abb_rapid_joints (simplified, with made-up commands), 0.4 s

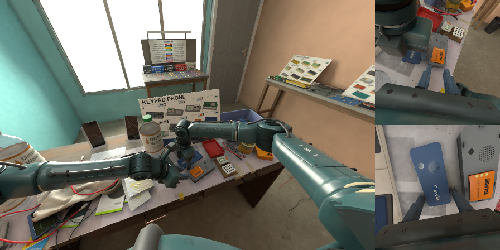R joints 74 24 -92 79 77 -78 -55, 508 -102 13, 0 1 -100, -93 -36 -1, 68. L joints 77 26 -102 110 54 -38 28, 407 -79 72, 22 -64 -73, -94 -34 1, 30. Torso joints 328. Base. Head -14 36. Camera 114 -21 532, 78 -20 -59, -24 -97 0
T_ROB_R: MoveAbsJ [74.3,24.3,-92.4,79.5,77.4,-78.3,-54.7], v10, fine, tool0;
T_ROB_R: g_MoveTo 68.0;
T_ROB_L: MoveAbsJ [76.6,25.7,-101.7,110.0,54.1,-37.9,27.8], v10, fine, tool0;
T_ROB_L: g_MoveTo 29.7;
Set_torso [328.0];
Set_base [0.0,0.0,0.0];
Set_head [-14.1,36.0];

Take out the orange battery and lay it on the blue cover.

T_ROB_R: MoveAbsJ [75.9,26.1,-91.3,83.2,78.3,-80.5,-53.2], v60, fine, tool0;
T_ROB_R: g_MoveTo 57.0;
T_ROB_L: MoveAbsJ [76.7,25.7,-101.6,110.1,54.2,-38.0,27.8], v10, fine, tool0;
T_ROB_L: g_MoveTo 0.0;
